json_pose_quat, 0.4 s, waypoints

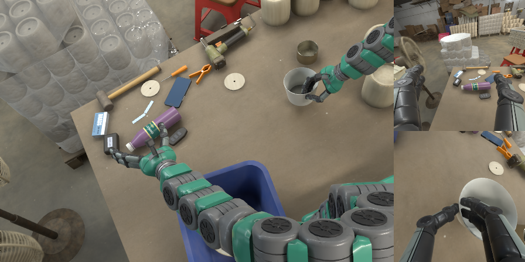R 531 40 130, 27 57 -77, 96 -17 21, 0, tips 0 -6 145, 12 9 146, -12 7 147. L 445 612 455, 91 30 -29, 25 -95 -20, 126, tips 0 75 145, 12 -74 147, -12 -74 147. Camera -109 469 1332, 50 -1 -87, -36 -91 -20
{"right": {"position": [0.531, 0.040, 0.130], "rotation": [0.129, -0.698, -0.632, -0.311], "gripper": 0.000, "thumb": [0.000, -0.006, 0.145], "index": [0.012, 0.009, 0.146], "middle": [-0.012, 0.007, 0.147]}, "left": {"position": [0.445, 0.612, 0.455], "rotation": [0.157, -0.802, -0.043, -0.575], "gripper": 0.126, "thumb": [0.000, 0.075, 0.145], "index": [0.012, -0.074, 0.147], "middle": [-0.012, -0.074, 0.147]}}

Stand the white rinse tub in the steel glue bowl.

{"right": {"position": [0.531, 0.040, 0.152], "rotation": [0.131, -0.694, -0.635, -0.313], "thumb": [0.000, 0.014, 0.133], "index": [0.012, -0.008, 0.138], "middle": [-0.012, -0.011, 0.138]}, "left": {"position": [0.444, 0.612, 0.455]}}
